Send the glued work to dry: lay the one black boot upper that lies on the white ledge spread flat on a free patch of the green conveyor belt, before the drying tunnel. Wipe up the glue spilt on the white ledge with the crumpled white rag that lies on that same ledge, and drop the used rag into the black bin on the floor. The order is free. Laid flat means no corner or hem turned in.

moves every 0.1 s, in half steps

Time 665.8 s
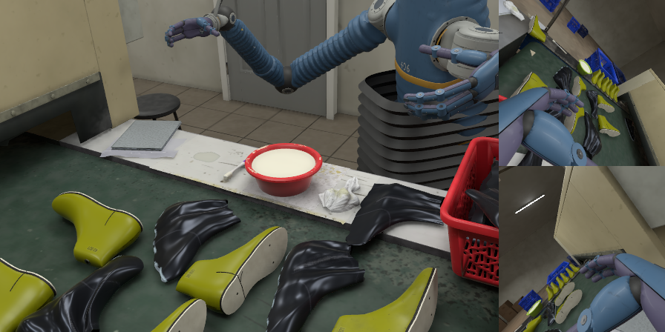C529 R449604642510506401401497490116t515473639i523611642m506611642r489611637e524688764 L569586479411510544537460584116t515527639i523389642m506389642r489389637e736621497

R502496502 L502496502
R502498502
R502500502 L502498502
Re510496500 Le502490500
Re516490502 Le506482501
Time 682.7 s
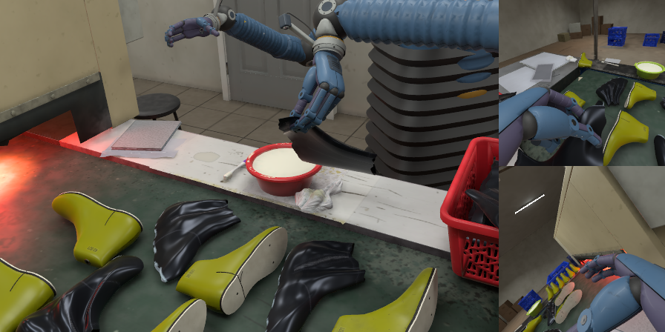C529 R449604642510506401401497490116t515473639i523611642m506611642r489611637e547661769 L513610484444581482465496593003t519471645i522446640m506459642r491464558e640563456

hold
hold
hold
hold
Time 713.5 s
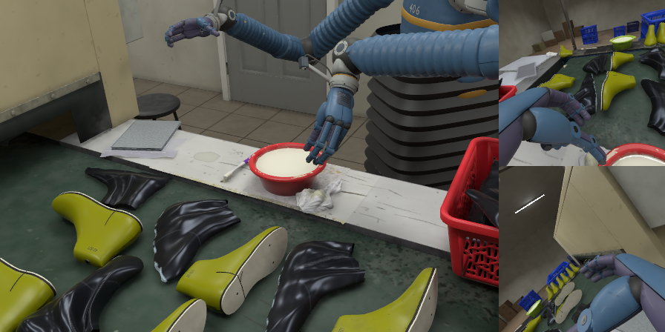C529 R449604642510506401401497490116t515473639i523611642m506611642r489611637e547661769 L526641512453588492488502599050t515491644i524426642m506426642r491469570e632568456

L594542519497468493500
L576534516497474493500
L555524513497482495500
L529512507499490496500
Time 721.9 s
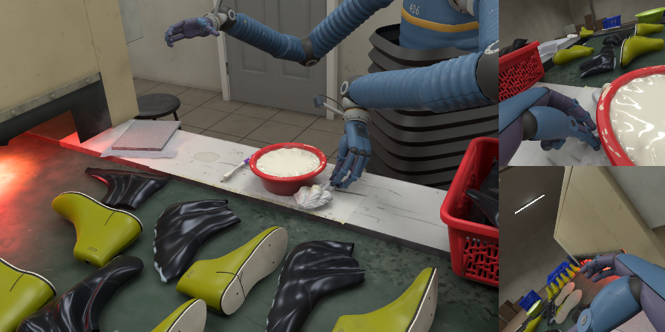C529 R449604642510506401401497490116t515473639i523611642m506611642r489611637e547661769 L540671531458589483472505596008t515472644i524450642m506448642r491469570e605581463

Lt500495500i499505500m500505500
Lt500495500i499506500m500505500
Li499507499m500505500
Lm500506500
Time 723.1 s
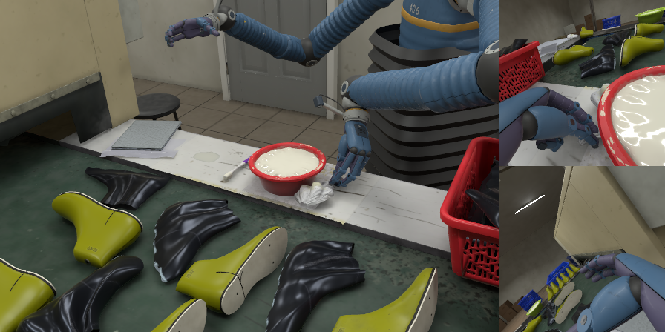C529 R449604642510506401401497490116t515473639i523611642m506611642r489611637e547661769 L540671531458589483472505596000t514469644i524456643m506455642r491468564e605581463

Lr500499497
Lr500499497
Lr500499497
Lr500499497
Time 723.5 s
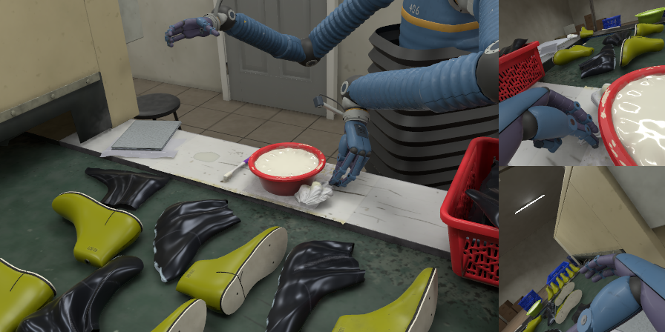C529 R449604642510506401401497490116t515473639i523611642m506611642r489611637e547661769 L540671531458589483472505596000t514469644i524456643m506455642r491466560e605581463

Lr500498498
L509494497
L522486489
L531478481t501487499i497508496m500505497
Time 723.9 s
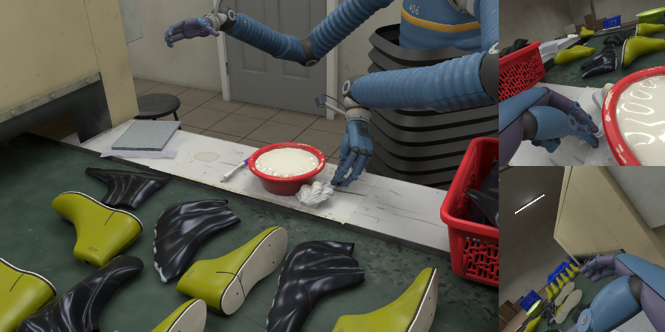C529 R449604642510506401401497490116t515473639i523611642m506611642r489611637e547661769 L542670530458589483472505596000t514469644i524456643m506455642r491465558e608580462

L536476475500498500500t501492499i498506497m500503498
L539478474500494500500t501493500i498505498m500502499
L541480468502488500500r500500501
L540482464502480498500r500501502
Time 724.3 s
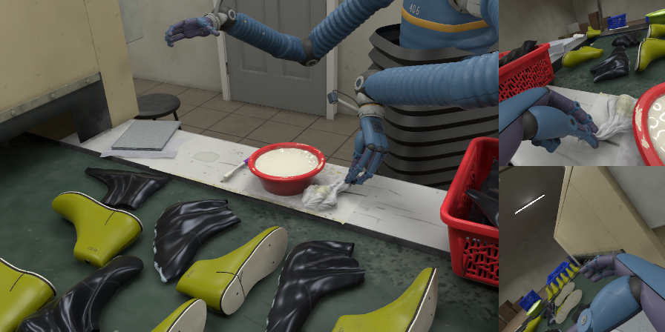C529 R449604642510506401401497490116t515473639i523611642m506611642r489611637e547661769 L549667525459589483469504595000t514469644i524455643m507455642r491465558e621579458

L541484458503472496500
L539486458505470497500e550492492
L537492459505470497500e546494493
L534500467502476498500e535496495
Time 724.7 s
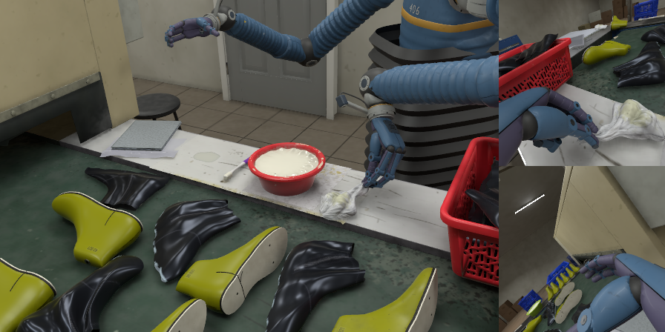C529 R449604642510506401401497490116t515473639i523611642m506611642r489611637e547661769 L557664516464591478452502587000t514469644i524455643m507455642r491465560e633578456

L532512479502484498500e527504498
L528520490500490498500
L525524498
L518520501
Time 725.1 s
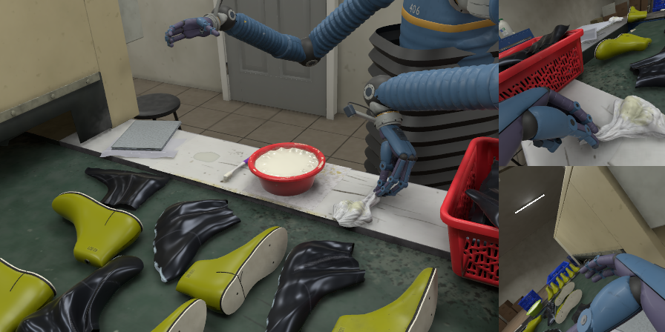C529 R449604642510506401401497490116t515473639i523611642m506611642r489611637e547661769 L564668511468591475442502582000t514469644i524455643m507455642r491465560e637579456

L510510502
hold
hold
hold
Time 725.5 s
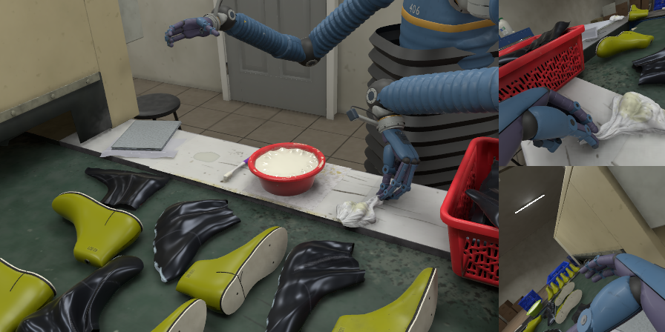C529 R449604642510506401401497490116t515473639i523611642m506611642r489611637e547661769 L566670511468591475442502581000t514469644i524455643m507455642r491465560e637579456

hold
hold
hold
hold
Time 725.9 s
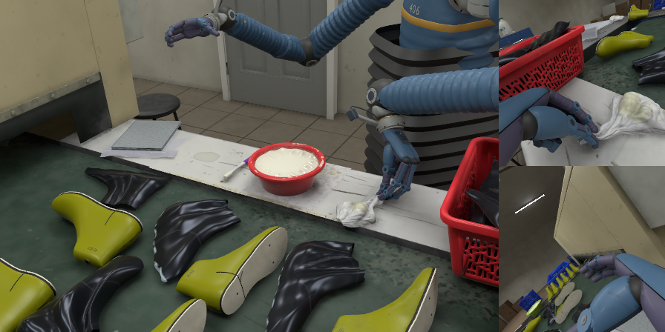C529 R449604642510506401401497490116t515473639i523611642m506611642r489611637e547661769 L566670511468591475442502582000t514469644i524455643m507455642r491465560e637579456

hold
hold
hold
hold
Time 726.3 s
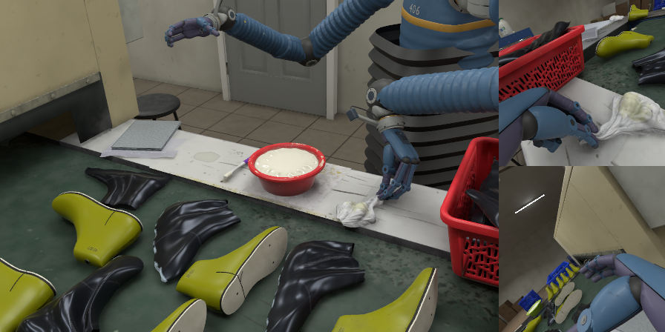C529 R449604642510506401401497490116t515473639i523611642m506611642r489611637e547661769 L566670511468591475442502582000t514469644i524455643m507455642r491465560e637579456

hold
hold
hold
hold
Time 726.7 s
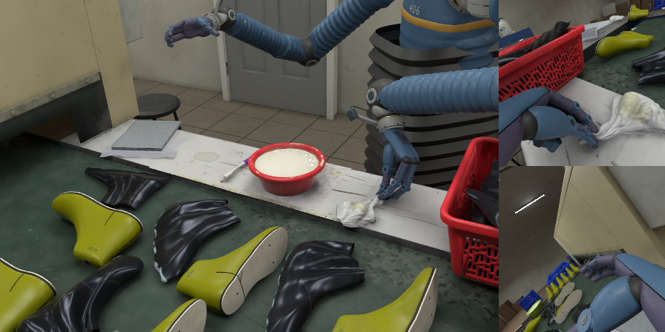C529 R449604642510506401401497490116t515473639i523611642m506611642r489611637e547661769 L566670511468591475442502582000t514469644i524455643m507455642r491465560e637579456

hold
hold
hold
hold
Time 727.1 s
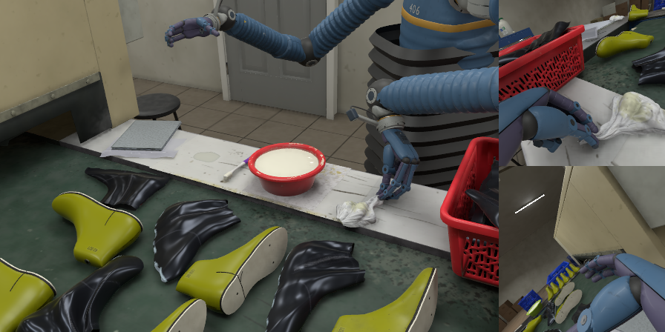C529 R449604642510506401401497490116t515473639i523611642m506611642r489611637e547661769 L566670511468591475442502582000t514469644i524455643m507455642r491465560e637579456

hold
hold
hold
hold
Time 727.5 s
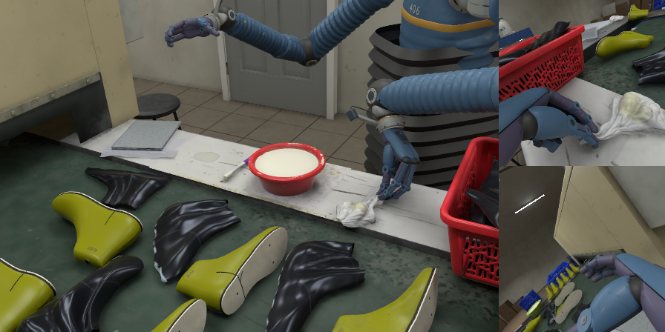C529 R449604642510506401401497490116t515473639i523611642m506611642r489611637e547661769 L566670511468591475442502582000t514469644i524455643m507455642r491465560e637579456

hold
hold
hold
hold
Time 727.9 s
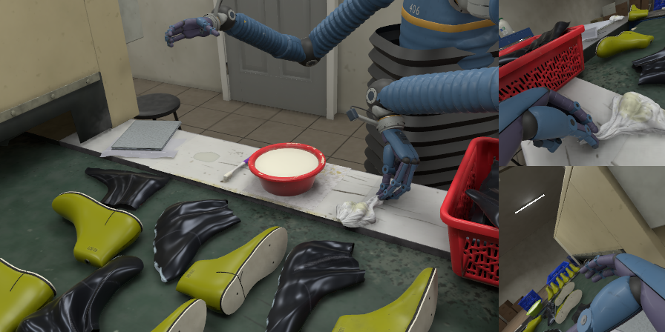C529 R449604642510506401401497490116t515473639i523611642m506611642r489611637e547661769 L566670511468591475442502582000t514469644i524455643m507455642r491465560e637579456

hold
hold
hold
hold
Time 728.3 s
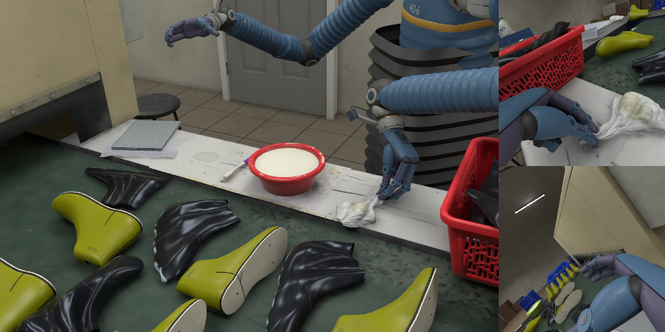C529 R449604642510506401401497490116t515473639i523611642m506611642r489611637e547661769 L566670511468591475442502582000t514469644i524455643m507455642r491465560e637579456

hold
hold
hold
hold
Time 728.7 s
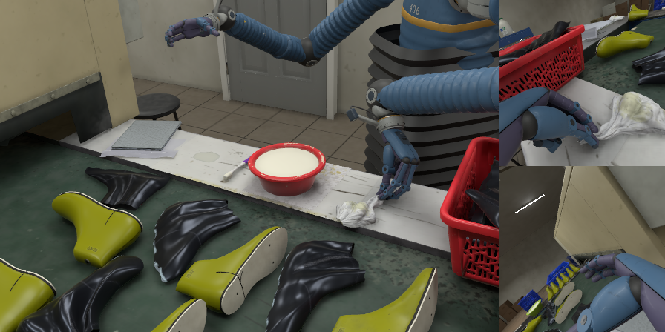C529 R449604642510506401401497490116t515473639i523611642m506611642r489611637e547661769 L566670511468591475442502582000t514469644i524455643m507455642r491465560e637579456

hold
hold
hold
Rr500494501
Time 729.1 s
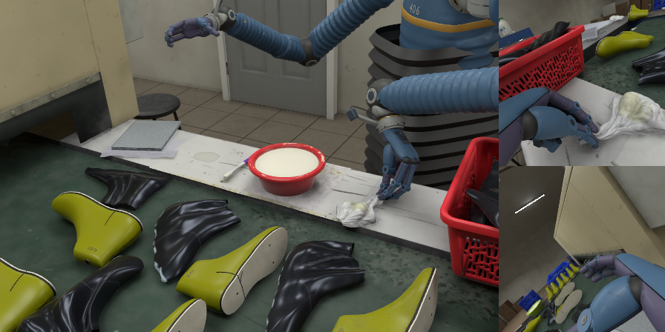C529 R449604642510506401401497490116t515473639i523611642m506611642r489611637e547661769 L566670511468591475442502582000t514469644i524455643m507455642r491465560e637579456

Rr499466498
Ri501500500r500428470
Rr501430441
Rr500460441
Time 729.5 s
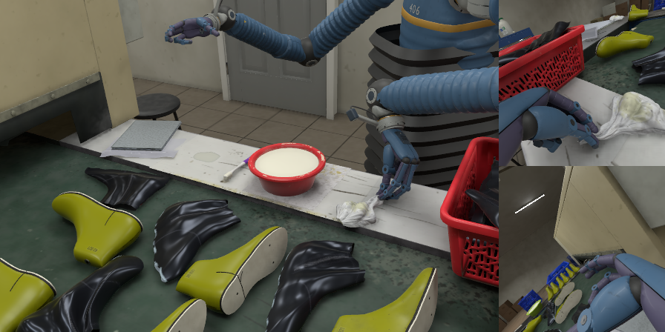C529 R449604642510506401401497490116t515473639i524611642m506611642r490541609e547661769 L566670511468591475442502582000t514469644i524455643m507455642r491465560e637579456

Rr502490463
Rr502499491
Rr501499495
Rr500500497
